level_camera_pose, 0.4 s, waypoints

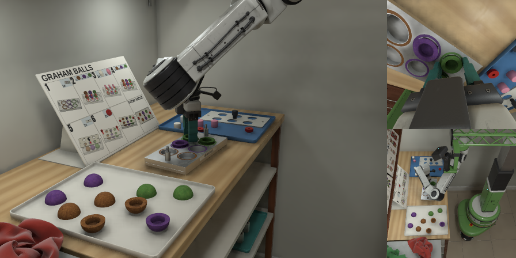R -14 408 1140, 0 100 0, -27 0 96, 54. Base. Camera 448, 0 32 95, 100 1 0
R497602535500600500473500596054 B500500500

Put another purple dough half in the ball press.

R496599535500600499473501596058
